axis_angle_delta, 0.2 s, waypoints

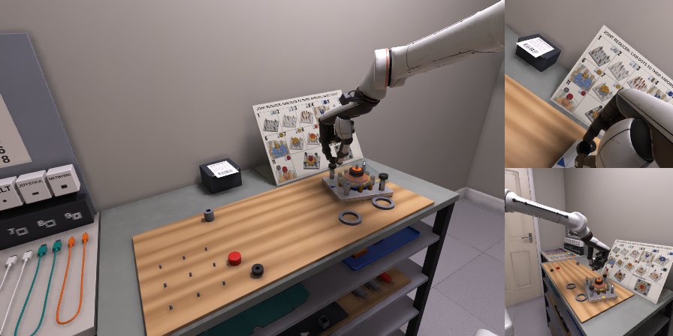R 615 -247 931, 0 1 -100, 97 -23 0, 9, tips 21 45 177, 22 87 178, 9 64 89, -15 61 80, -31 59 72. Base. Camera 187 414 1257, 71 -56 -42, -65 -76 -8

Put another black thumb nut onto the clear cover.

position: -1.1 -5.3 0.0; rotation: -0.17 0.09 -0.98 2.5; gripper: 0.0; thumb: 0.1 0.7 -0.1; index: 0.1 -0.6 -0.2; middle: 0.0 0.0 0.0; ring: 0.0 0.0 0.0; little: 0.1 -0.1 0.1
base: 0.0 0.0 0.0
